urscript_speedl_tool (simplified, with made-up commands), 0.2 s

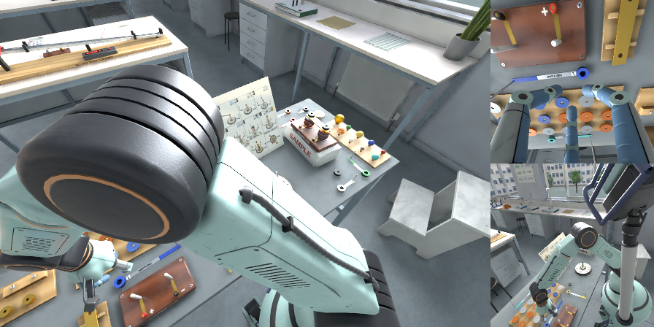R -343 595 127, -3 100 6, -100 -3 5, 36, tips 0 -26 146, 22 13 146, -23 13 146. Base. Camera 1540, 0 78 63, 100 0 0

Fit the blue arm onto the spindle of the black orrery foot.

speedl(in_tool([0.085, 0.057, 0.124, 0.01, 0.02, 0.14]), a=5)
rq_move(190)
set_thumb([0.000, 0.000, 0.000])
set_index([0.000, 0.000, 0.000])
set_middle([0.000, 0.000, 0.000])
set_base([0.000, 0.000, 0.00])
